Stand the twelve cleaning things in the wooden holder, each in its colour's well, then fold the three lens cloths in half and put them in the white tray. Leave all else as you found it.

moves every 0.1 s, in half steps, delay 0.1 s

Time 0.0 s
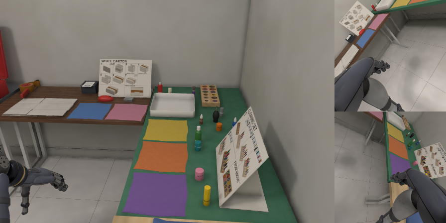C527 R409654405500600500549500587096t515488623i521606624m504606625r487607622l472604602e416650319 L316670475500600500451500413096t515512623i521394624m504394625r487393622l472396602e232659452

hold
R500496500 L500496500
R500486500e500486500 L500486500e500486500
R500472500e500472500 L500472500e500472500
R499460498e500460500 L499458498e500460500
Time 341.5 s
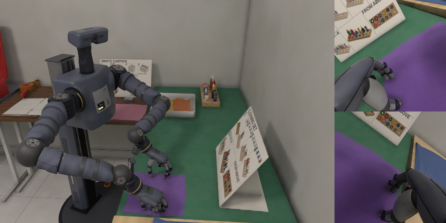C527 R491709448504599510600497493045t515510625i523569626m506570625r490540566l478539559e391635436 L495709498502599489400503507046t515490624i523431626m506427625r490460566l478461560e496658581

Ri500494500m500494500 Lt500499500i500506500m500506500
Ri500494500m500494500 Li500506500m500506500
Ri500494500m500494500 Li500506500m500506500
Ri500493500m500493500 Li500507500m500501500
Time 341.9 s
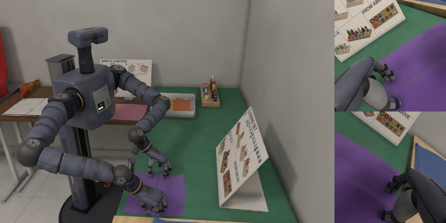C527 R492709448504599510600497493039t514509625i523562626m506565626r490540566l478539559e391635436 L495709498502599489400503507040t515490625i524438626m507431626r490460566l478461560e496657581

Ri500493499m500493499 Li500507499m500500499
Ri500493500m500498499 Li500507499
R494506499i500494500m500500499 Li500506500
R497506499i500494499 Li500505500
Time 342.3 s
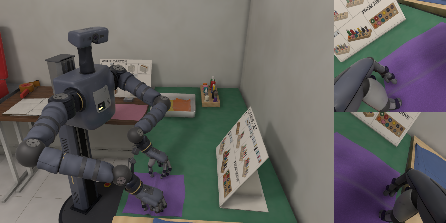C527 R492709448505599510600496493032t514510624i524553626m506561626r490540566l478539559e391635436 L495709498502599489400503507035t515489624i524447625m507432625r490460566l478461560e496657581

Rt501510499i499496498m500495498 Li500505499
Rt501521497i498493497m499489496r500500497l501500498 Lt501486499i499504498m499506499r500500499l501500499
Rt502532494i497489495m499485494 Lt501474496i497508496m499511496r500500497l501500497
Rt502531492i497489495m499487495r500500497l501501497 Lt502465492i496511495m499515494
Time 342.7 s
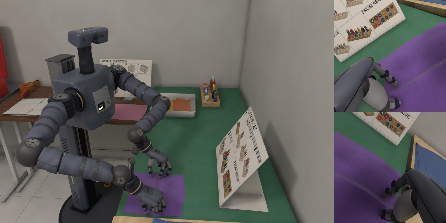C527 R491709448504599510600497493020t515516624i523546624m506557624r490540566l478539559e391635436 L495709498502599489400503507030t515488624i523454624m507432625r490460566l479461560e496658581

Rt502520494i497491496m500490497r500500497 Lt502471492i497509496m500513496r500500497l501500497
Rt499494502i501506502m501503504r500500503l500499503 Lt502476493m500509498r500500497l501500497
Rt500502501i502502501m500505503r500500503l500499503 Lt502477493m500505500
Rt501515497i500495498m499498500r500501501l500500501 Lt502476492m500504500r500500497l500500498
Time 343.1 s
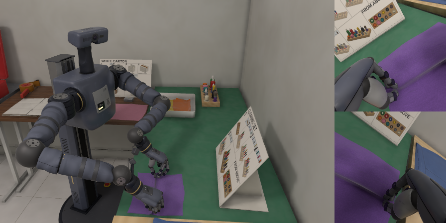C527 R491710448504599510600497493001t515530623i521544623m507547622r490540563l479540557e391635436 L494709498502599489400503507003t516472623i522458623m506449620r490460562l479461556e495658581

Rt502525492i497490495m499491495r500500497l501500497 Lt502476492m500505500r500499497l500500498
Rt503527490i496489495m499489495r500500497l501500497 Lt502476492m499505499l500499498
Rt503527490m498490495r500500497l501500498 Lt502476491m499505498r500499498l500499498
Ri495490495r500500497l500500498 Lt502476491r500499498
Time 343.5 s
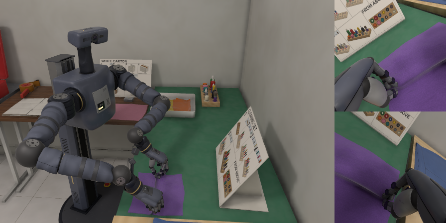C527 R491709448504599510600497493000t516532624i524544624m508548623r490540563l479539556e390635436 L494709498502599489400503507000t516468623i523455624m506453621r490459559l479461553e495658581

Rt502528489m497489494l500500498 Lt502476491m500505498l500499499
Rt502528489r500500497l500501498 Lr500499499
Ri496488494r500501497l500501498 Lr500499499l500499499
Ri496488494m498488494l500501498 Lt502476491l500499499
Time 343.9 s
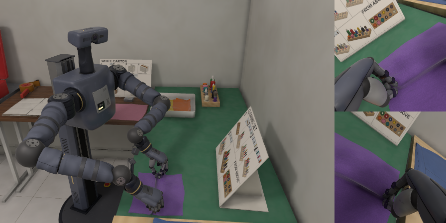C527 R491709448504599510600497493000t516532624i523546624m507548624r490540560l479540554e391635436 L494709498502599489400503507000t516467623i523454624m505454621r490458557l478459552e495658581

Rt503528489r500501498l500501498 Lr499499499
hold
Rr500501499l500501499
Rt502529489
Rr499501499
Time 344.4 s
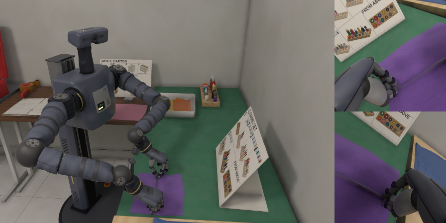C527 R491709448504599510600496493000t516533624i524547625m507547624r490542556l478542551e391635436 L494709498502599489400503507000t516467623i523454624m506454621r490457556l478458551e495658581

Rr499501499
Rt502529488m497488493r500502499
hold
hold
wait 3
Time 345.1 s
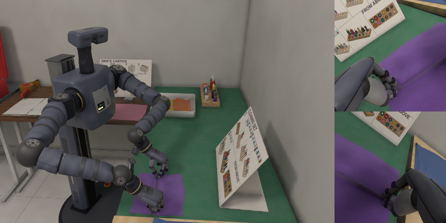C527 R491709448504599510600496493000t516533624i524547625m506547624r490543556l478542551e391635436 L494709498502599489400503507000t516467623i523454624m506454621r489457556l478458551e495658581

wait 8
R500498500 L503496501502500499500
R498490501 L503490501
R500482500 L502480499
R500472500500498500500 L497472499
R500466500 L498466501
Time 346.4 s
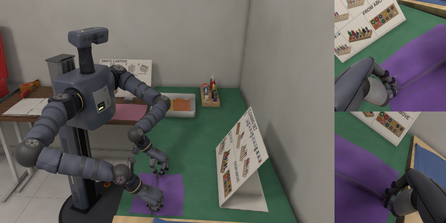C527 R491708448504599510600497493000t516533624i524547625m506547625r490543556l478542551e390635436 L495707498503599490400503507000t516467623i523454624m506454621r490457556l478458551e496657581

R500462500499500503500 L500464500
R501460502 L502460499
R501456502 L500458500e506476498
R500456500 L498456501501500502500e508458494
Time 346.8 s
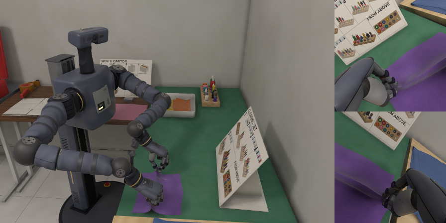C527 R491700448503599510600498493000t516533624i524547625m506547625r490543556l478542551e389633436 L495700498503599490400503507000t516466623i523454624m506454621r489457556l478458551e497653580

R500456500 L500456500e509452496
R500458500 L499456498e507456496
R500456500 L500456500e506458498
R501456502 L500456500e505450497
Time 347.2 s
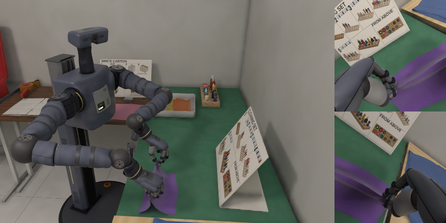C527 R491690448503599510600498493000t516533624i524547625m506547625r490543556l478542551e387630436 L495690498502599490400503507000t516466623i523454624m506454621r490457556l478458551e498644579

R499456503e496484501 L500456500e504456499
R498456501 L498456501e503460501
R500456500 L500456500e503454501
R500458500e500496500 L500456500e500454500
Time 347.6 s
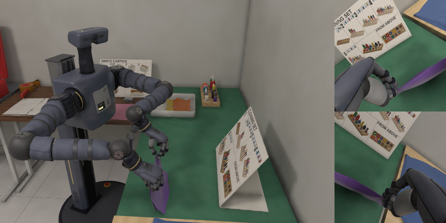C527 R491681448503599510600498493000t516533624i524547625m506547625r490543556l478542551e386627436 L495681498502599490400503507000t515466623i523454624m506454621r490457556l478458551e499635579

R501458502e500494500 L500458500e498454501
R500458500 L500458500e497454499
R500460500 L500460500e498460504
R501466502 L498466501e497468502
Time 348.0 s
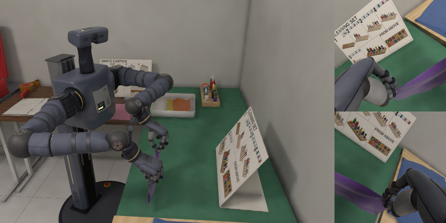C527 R491672448503599510600498493000t516533624i524547625m506547625r490543556l478542551e386625436 L495672497502599490400503507000t515466623i523454624m506454621r489457556l478458551e499625579

R501470502 L500472500e497472502
R500476500 L502476499e496472501
R500484500 L500484500e497476502
R500492500 L498492501e497488499
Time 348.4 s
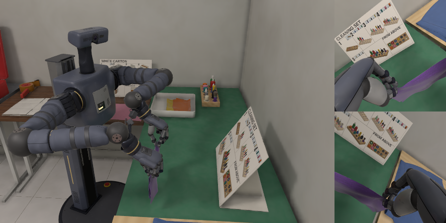C527 R491665448503599510600498493000t516533624i524547625m506547625r490543556l478542551e386624436 L495665497502599490400503507000t515466623i523454624m506454621r490457556l478458551e498618579

L500496500e499492503
Le500500500
hold
hold
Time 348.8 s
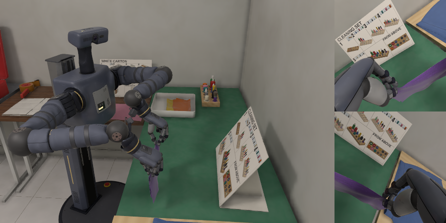C527 R491664448503599510600498493000t516533624i524547625m506547625r490543556l478542551e386624436 L495664497502599490400503507000t515466623i523454624m506454621r490457556l478458551e498616579

hold
hold
hold
hold
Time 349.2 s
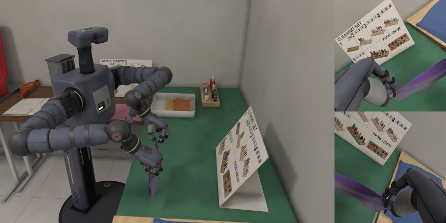C527 R491664448503599510600498493000t516533624i524547625m506547625r490543556l478542551e386624436 L495664497502599490400503507000t515466623i523454624m506454621r490457556l478458551e498617579

hold
hold
hold
hold
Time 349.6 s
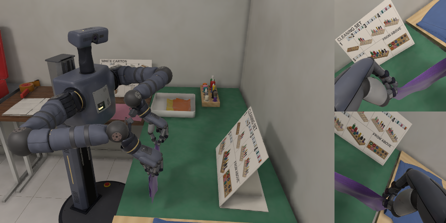C527 R491664448503599510600498493000t516533624i524547625m506547625r490543556l478542551e386624436 L495664497502599490400503507000t515466623i523454624m506454621r490457556l478458551e498617579

hold
hold
hold
hold
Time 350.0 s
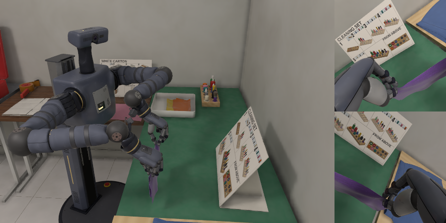C527 R491664448503599510600498493000t516533624i524547625m506547625r490543556l478542551e386624436 L495664497502599490400503507000t515466623i523454624m506454621r489457556l478458551e498617579

hold
B500500504
B500500512
B500500524
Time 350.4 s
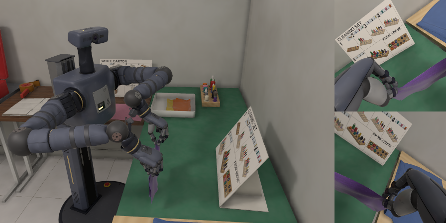C527 R492664448503599510600498494000t516533624i524547625m506547625r490543556l478542551e387624436 L495664498502599490400503507000t515466623i523454624m506454621r489457556l478458551e498617580

R502498503 L502500503 B500500535
R503498505 B500500545
L502500503 B500500553
R502500503 B500500561
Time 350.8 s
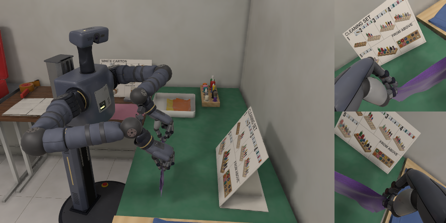C527 R504664458502599511600498503000t516533624i524547625m506547625r490543556l478542551e400624436 L502664508503599490400503497000t515466623i523454624m506454621r489457556l478458551e497617590

B500500567
L499500503 B500500573
L501500504 B500500577
B500500580
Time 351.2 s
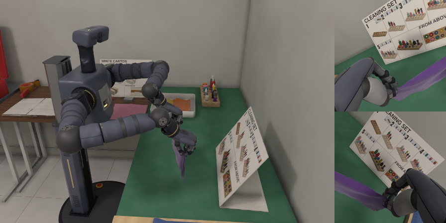C527 R525664483500599511597498523000t516533624i524547625m506547625r490543556l478542551e428624441 L514664531505599491403503477000t515466623i523454624m506454621r489457556l478458551e493617610

B500500581
B500500580
B500500578
B500500575
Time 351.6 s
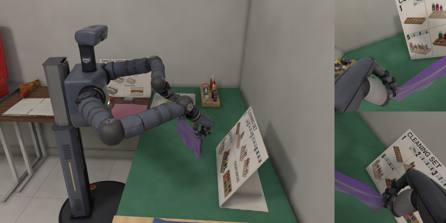C527 R544664517497599510589498545000t516533624i524547625m506547625r490543556l478542551e460624454 L521664562507599492411503455000t516466623i523454624m506454621r490457556l478458551e482617634

B500500571
B500500565
L499498498 B500500557
B500500548
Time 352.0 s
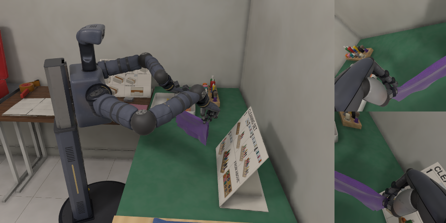C527 R553664551495599509577498563000t516533624i524547625m506547625r490543556l478542551e485624471 L522664590508599494422503437000t516466623i523454624m506454621r489457556l478458551e468617652

B500500539
L501500497 B500500529
R501500497 B500500519
R499500496
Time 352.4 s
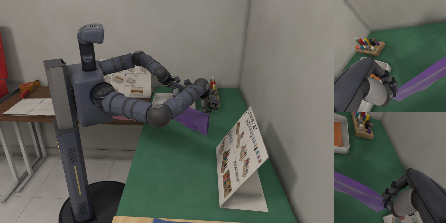C527 R555664571494599508569498572000t516533624i524547625m506547625r490543556l478542551e497624483 L519664605509599495431503428000t516466623i523454624m506454621r489457556l478458551e458617660

L499500496
hold
hold
hold
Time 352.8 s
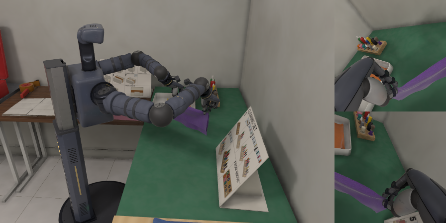C527 R555664573494599509568498573000t516533624i524547625m506547625r490543556l478542551e498624484 L519664606509599495432503427000t516466623i523454624m506454621r489457556l478458551e457617661

hold
hold
hold
hold
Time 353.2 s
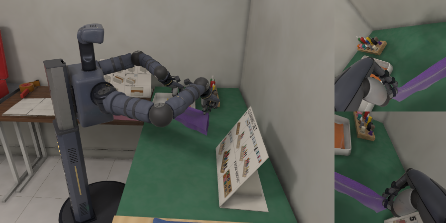C527 R555664573494599509568498573000t516533624i524547625m506547625r490543556l478542551e498624484 L519664606509599495432503427000t516466623i523454624m506454621r489457556l478458551e457617661

hold
hold
hold
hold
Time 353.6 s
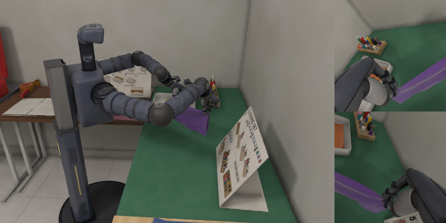C527 R555664573494599509568498573000t516533624i524547625m506547625r490543556l478542551e498624484 L519664606509599495432503427000t516466623i523454624m506454621r489457556l478458551e457617661

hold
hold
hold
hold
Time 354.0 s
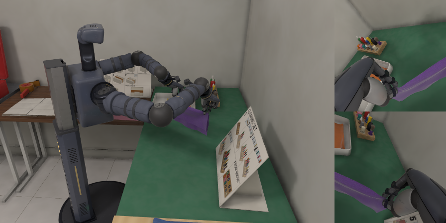C527 R555664573494599509568498573000t516533624i524547625m506547625r490543556l478542551e498624484 L519664606509599495432503427000t516466623i523454624m506454621r489457556l478458551e457617661

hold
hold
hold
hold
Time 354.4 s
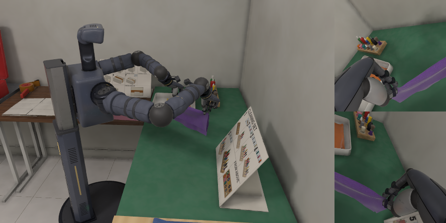C527 R555664573494599509568498573000t516533624i524547625m506547625r490543556l478542551e498624484 L519664606509599495432503427000t516466623i523454624m506454621r489457556l478458551e457617661

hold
R496498505500502500500 L498498508500502500500
R491498511500504500500 L495498518500504500500
R483498518500506500500 L492498527499506498500
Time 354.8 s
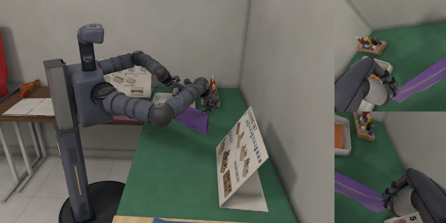C527 R554664573494599509569498572000t516533624i524547625m506547625r490543556l478542551e498624484 L519664607509599495431503428000t516466623i523454624m506454621r489457556l478458551e457617661

R481496522500506500500 L489498531500506500500
R478496529500508500500 L488496539500508500500
R476496533500510500500 L487496542498510501500
R469496537500512500500 L486496550498512501500
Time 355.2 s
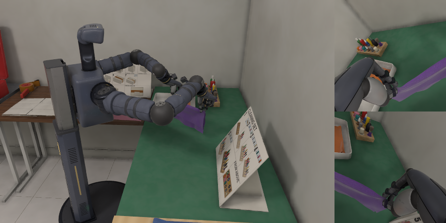C527 R550664579494599509573498569000t516533624i524547625m506547625r490543556l478542551e499623485 L516663615509599494427503431000t516466623i523454624m506454621r489457556l478458551e454617669

R466494542500514500500 L484494559500512500500
R462492547500514500500 L480494564500514500500e456494568
R459492551500514500500 L479494567500516500500
R458494552500516500500 L481492568500516500500
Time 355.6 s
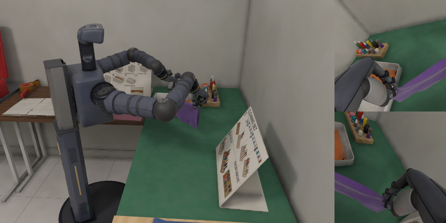C527 R543662588495599510579498561000t516533624i524547625m506547625r490543556l478542551e502621490 L513662627508599493421502439000t516466623i523454624m506454621r490457556l478458551e446617682

R458494552500516500500e522476543 L482494567500516500500
R458494552500516500500 L482494567500516500500
R458494552500516500500 L482494567500516500500
R457494555500516500500 L482494567500516500500
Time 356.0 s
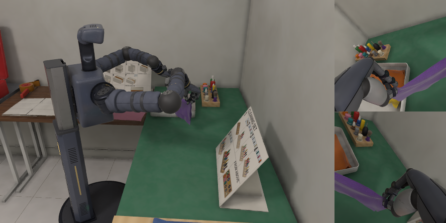C527 R534661599497599510586498551000t516533624i524547625m506547625r490543556l478542551e506617499 L509661641508599492414503449000t515466623i523454624m506454621r489457556l478458551e435618695

R457494555500516500500 L481496565500516500500e439502545
R456496553500516500500 L481496565500516500500
R456496553500516500500 L481496565500516500500
R454498554500516500500 L481498565500514500500
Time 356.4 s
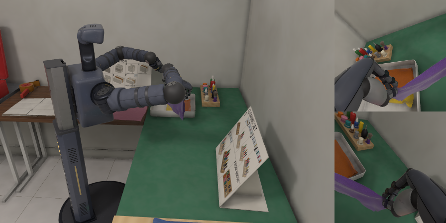C527 R524660610498599511592498540000t516533624i524547625m506547625r490543556l478542551e511612512 L504660656507599492408503460000t515466623i523454624m506454621r489457556l478458551e422619705

R456498556500516500500 L481498565500514500500
R456500556500514500500e505476583 L480500564500516500500
R456500556500514500500 L482500563500516500500t503477491
R456500553500516500500 L482500563500514500500
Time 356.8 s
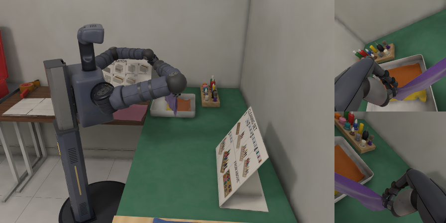C527 R515660622499599511595497530000t516533624i524547625m506547625r490543556l478542551e513608529 L500660670506599491404503471000t515466623i523454624m506454621r489457556l478458551e409623712

R454500554500516500500 L482500563500514500500
R456502556500514500500 L482502563500516500500
R454502557500514500500 L481502561500516500500e455508511
R454502557500516500500 L481502561500516500500e458504509
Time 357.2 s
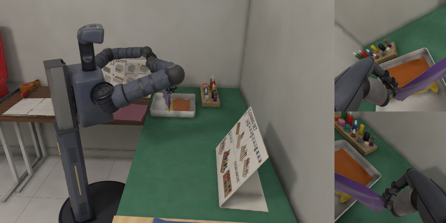C527 R505660634501599511598497519000t516533624i524547625m506547625r490543556l478542551e512605548 L496660683504599490402503482000t515466623i523454624m506454621r489457556l478458551e398626715

R454502557500516500500 L481502561500516500500e461504507
R456502556500514500500 L482502560500514500500
R457502555500514500500 L483500557500514500500
R459500551500514500500 L484500552500514500500
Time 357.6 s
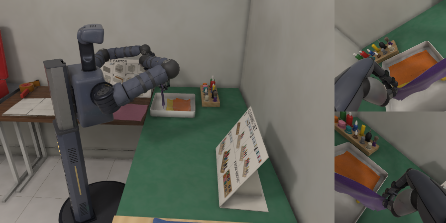C527 R495661647502599510600497507000t516533624i524547625m506547625r490543556l478542551e506604566 L492661696503599490400503493000t515466623i523454624m506454621r489457556l478458551e389627717

R463502546500512500500 L483500547500512500500
R467502541500510500500 L486502540500510500500
R473502535502510499500 L490502535500510500500
R478500529503508501500 L491500530500508500500
